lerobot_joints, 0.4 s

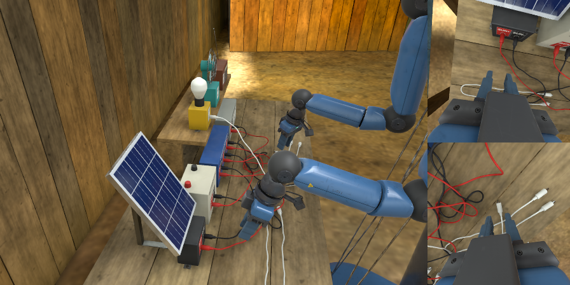R joints 17 -10 108 -5 -85 21, 403 -333 62, 19 -14 -97, -61 -79 0, 28. L joints 1 0 107 0 -87 -1, 511 223 124, 35 0 -94, 1 -100 0, 28. Torso joints 752. Base. Camera 482 859 769, 15 -84 -51, -99 -17 -1
{"right_j1.pos": 17.0, "right_j2.pos": -10.1, "right_j3.pos": 107.9, "right_j4.pos": -4.6, "right_j5.pos": -84.6, "right_j6.pos": 20.5, "right_grip.pos": 30, "left_j1.pos": 1.2, "left_j2.pos": 0.3, "left_j3.pos": 107.2, "left_j4.pos": 0.4, "left_j5.pos": -86.9, "left_j6.pos": -0.7, "left_grip.pos": 30, "t1.pos": 752.1, "forward.pos": 0.0, "left.pos": 0.0, "turn_left.pos": 0.0}

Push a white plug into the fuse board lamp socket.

{"right_j1.pos": 18.1, "right_j2.pos": -8.4, "right_j3.pos": 103.7, "right_j4.pos": -4.6, "right_j5.pos": -82.4, "right_j6.pos": 19.0, "right_grip.pos": 30, "left_j1.pos": 1.2, "left_j2.pos": 0.3, "left_j3.pos": 107.1, "left_j4.pos": 0.4, "left_j5.pos": -86.9, "left_j6.pos": -0.7, "left_grip.pos": 30, "t1.pos": 752.1, "forward.pos": 0.1, "left.pos": 0.0, "turn_left.pos": 0.0}
